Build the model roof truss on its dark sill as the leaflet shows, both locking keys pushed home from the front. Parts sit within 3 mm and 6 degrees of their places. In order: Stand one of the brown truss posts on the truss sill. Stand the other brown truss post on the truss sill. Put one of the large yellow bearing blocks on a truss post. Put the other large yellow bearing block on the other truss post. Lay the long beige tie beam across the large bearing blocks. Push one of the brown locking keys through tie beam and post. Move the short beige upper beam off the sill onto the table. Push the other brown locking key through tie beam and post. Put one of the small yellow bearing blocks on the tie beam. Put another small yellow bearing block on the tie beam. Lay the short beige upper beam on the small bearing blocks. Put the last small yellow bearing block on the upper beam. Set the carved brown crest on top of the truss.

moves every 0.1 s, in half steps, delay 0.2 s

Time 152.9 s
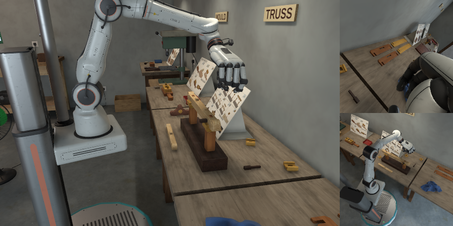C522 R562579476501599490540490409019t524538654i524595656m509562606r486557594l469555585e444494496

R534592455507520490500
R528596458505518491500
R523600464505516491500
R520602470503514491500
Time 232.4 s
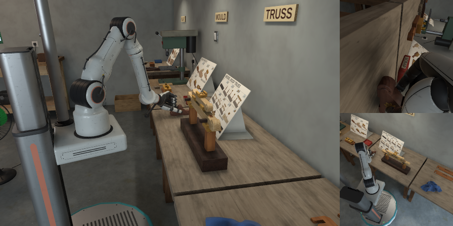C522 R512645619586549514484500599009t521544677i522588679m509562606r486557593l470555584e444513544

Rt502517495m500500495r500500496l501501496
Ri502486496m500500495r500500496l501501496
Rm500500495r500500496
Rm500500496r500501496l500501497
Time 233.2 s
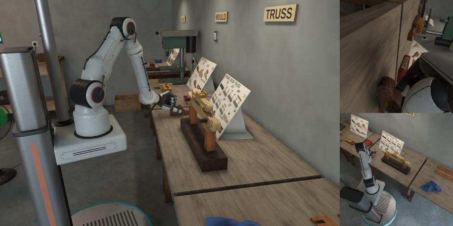C522 R512645619586549514484500599008t522545676i523587678m509562594r486558584l470558576e444513544

R498438496
R501416493500502500500m500502498r499502499l500501499
R504402487500504500500
R505396480500508500500
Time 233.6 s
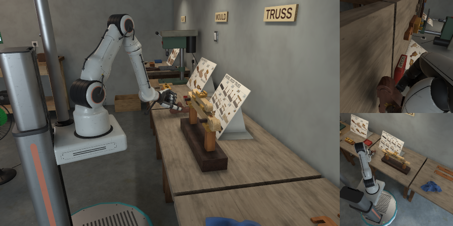C522 R512636618586549514484500599009t522545676i523587678m510563590r486559580l469559573e439506536

R506396470499512501500r500502499
R509402459499516501500
R512406449499520499500
R513414439499522499500
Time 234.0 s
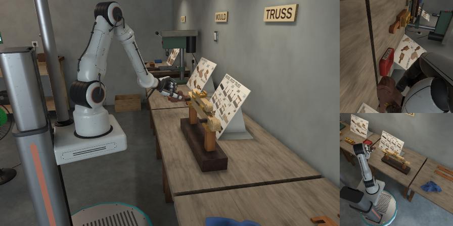C522 R513614613586550508491500600009t522545676i523587678m510564589r486561580l469560572e429494520

R515418432499526499500
R517424423500530500500
R519430422500532500500
R520436417499534499500
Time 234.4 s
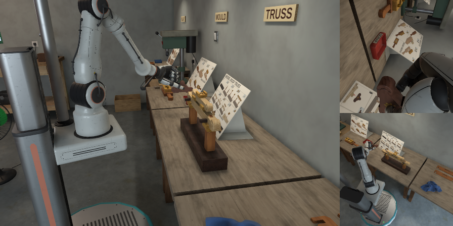C522 R516596599587550494507500600009t522545676i522587678m510564589r486561579l469560572e419489504

R521442413497534500500
R522446412497536500500
R522448409499538499500
R524450407499538499500
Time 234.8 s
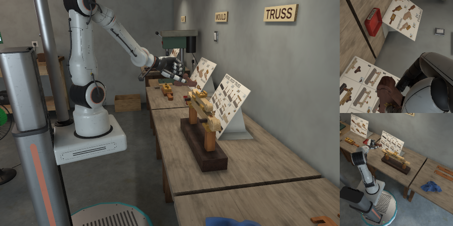C522 R520583581583550475529499596009t522545676i522587678m510564589r486561579l469560572e412488493

R524454404496538499500
R524456404497538500500
R525460406497540500500
R526462401499540499500
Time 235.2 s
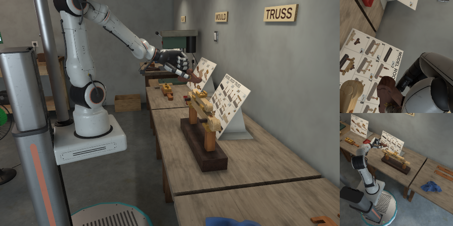C522 R524574563575550457550499587009t522545676i522587678m510564589r486561579l469560572e408488487

R528466403497540497500
R526468401496540499500
R526470401497540500500
R525476403499540499500
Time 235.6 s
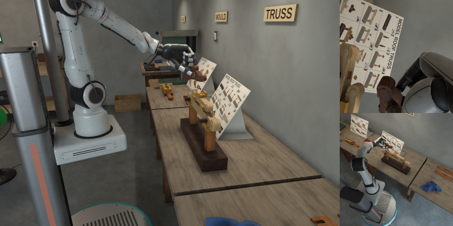C522 R529566541561550439572499570009t522545676i522587678m510564589r486561579l469560572e406488485

R526480404499540499500
R525486406499540499500
R524494410499540499500
R521504416499540499500
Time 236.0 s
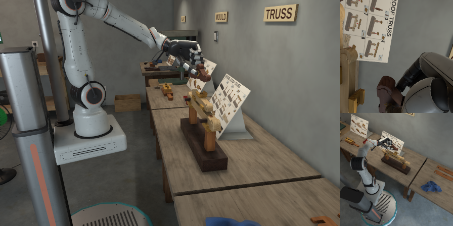C522 R534561518538551423590499544009t522545676i522587678m510564589r486561579l469560572e408488488

R517524444497536497500
R508548486496526499500
R501556517497516500500
R495546528
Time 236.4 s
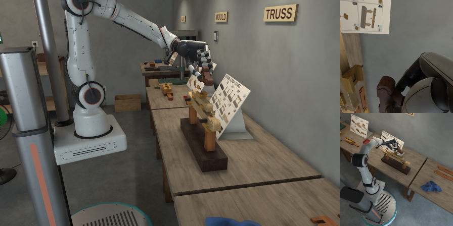C522 R537564503517551416598498518009t522545676i522587678m510564589r486561579l469560572e417488495

R495524523
R497508509499500499500
R499502499
hold
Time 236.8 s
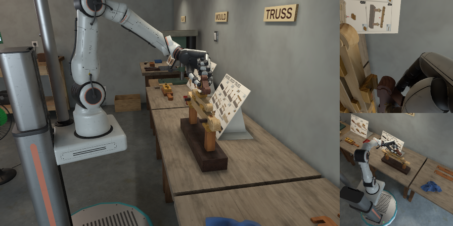C522 R536572508513550415599498514009t522545676i522587678m510564589r486561579l469560572e423489500

hold
R496504499501498501500
R494510500501494501500
R496510502
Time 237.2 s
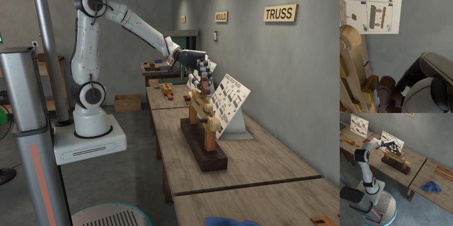C522 R536572508513550414599498514009t522545676i522587678m510564589r486561579l469560572e422489499

R497508506
R497508509
R496504510
R496502510
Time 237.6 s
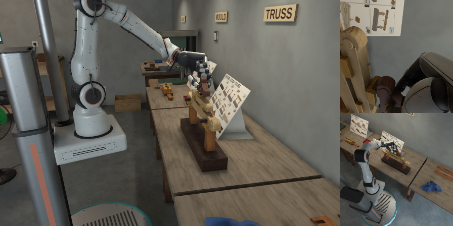C522 R536575509515550415599499516009t522545676i522587678m510564589r486561579l469560572e423489500

R497504509
R497504509
R497502509
R497502509
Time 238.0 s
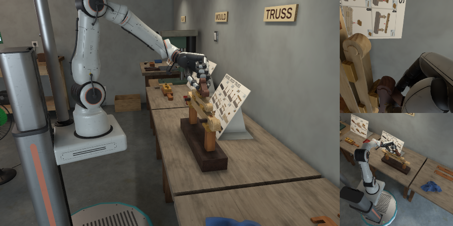C522 R535576512515551415599499516009t522545676i522587678m510564589r486561579l469560572e423489501

R499504507
R497504506
R497502506
R497500506
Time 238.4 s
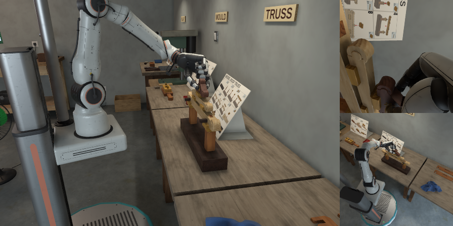C522 R535577513515550415599499516009t522545676i522587678m510564589r486561579l469560572e424489502

R499500504
R497500503
R499500501t503515496
R500500497
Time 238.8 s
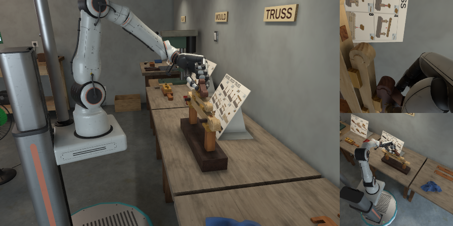C522 R535577515515551415599499516009t522545676i522587678m510564589r486561579l469560572e425490503

R500500494
R500500492
R500500492
R498500496
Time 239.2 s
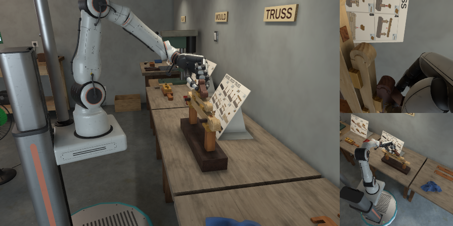C522 R535578515515551415599499516009t523545676i522587678m510564589r486561579l469560572e425489503

R497502500
hold
R499502499
hold
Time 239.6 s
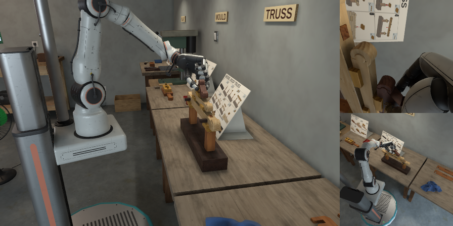C522 R535578514515551415599499516009t522545676i522587678m510564589r486561579l469560572e425489503

hold
R500502497t501511497i501489497
Rt500504499i500496499
Rt500499500i500501500
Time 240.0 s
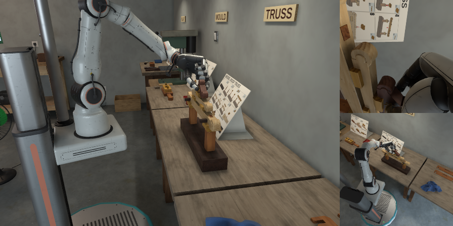C522 R535578514515551415599499516009t522545676i522587678m510564589r486561579l469560572e425490503

Rt501499500
Rt501498500i500501500
Rt501498500i500502500
Rt500494500i500506500m500499502r500499502l500499502
Rt500488501i500512500m499501505r500500505l500500504
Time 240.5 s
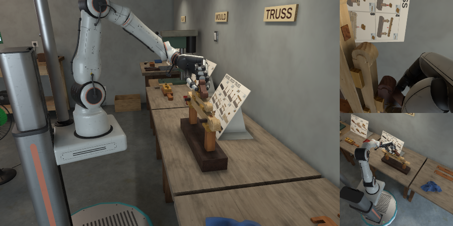C522 R535578514515551415599499516013t522543676i522590678m510564589r486561579l469560572e425490503

Rt499484501i499516500m499500507r500497508l500498505
Rt499482500i499517500m500500508r500499504l501497508
Rt500484500i500515500m500499508r500496506
Rm500499507r500498507l501498504
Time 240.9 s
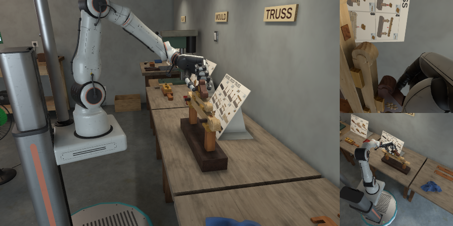C522 R535578514515551415599499516039t521526677i521608678m509564597r486559587l469557579e425490503

Rt500495500m500498506r500498505l501500502
Rr500500503l501500502
Rr500501501
hold
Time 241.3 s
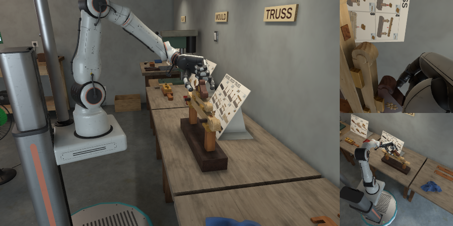C522 R535578514515551415599499516052t521516677i522617678m509562605r486557593l470556584e425490503

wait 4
R499496501
R498484511
R494468521
R492446529499500501500
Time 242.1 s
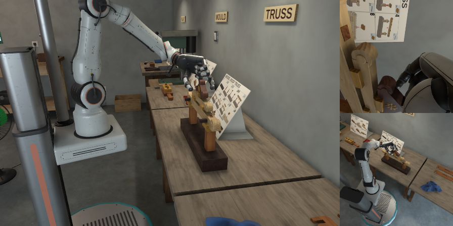C522 R535577515515551415599499516052t521516677i522617678m509562605r486557594l470556584e425490503

R494428530
R495412528
R494406524
R495410520
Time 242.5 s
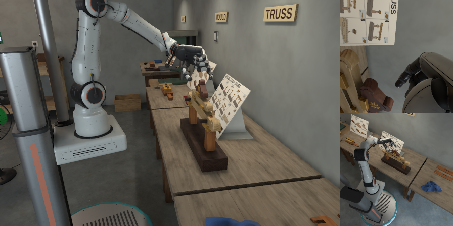C522 R533563522515550415599499517052t521516677i522617678m509562605r486557594l470556584e422489502

R499420516
R500442511500502500500
R499460507500502497500
R500478503
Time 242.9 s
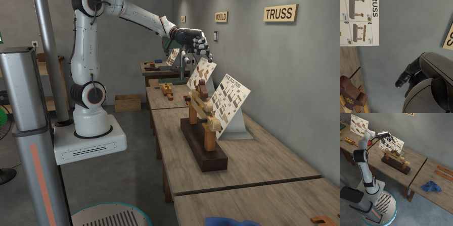C522 R533546526515551415599499516052t521516677i522617678m509562605r486557594l470556584e420489500

hold
hold
hold
hold
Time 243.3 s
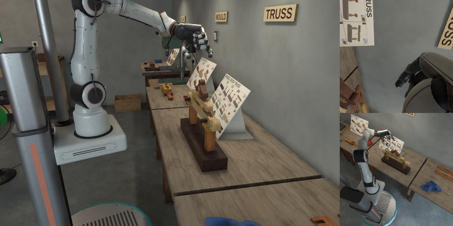C522 R533543527515550415599498516052t521516677i522617678m509562605r486557594l470556584e420489500

hold
hold
R499500499
hold
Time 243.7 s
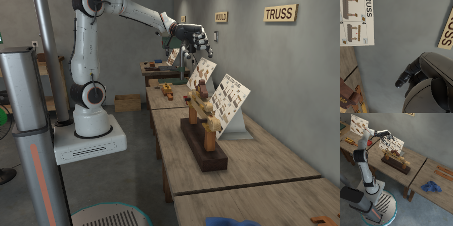C522 R533544527515550415599498516052t521516677i522617678m509562605r486557594l470556584e420489500

hold
hold
hold
hold
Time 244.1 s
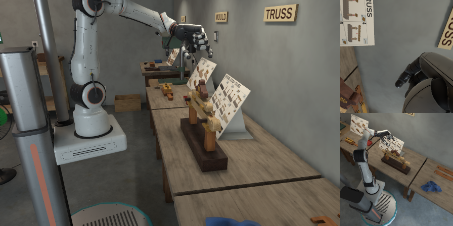C522 R533544527515550415599498516052t521516677i522617678m509562605r486557594l470556584e420489500

done
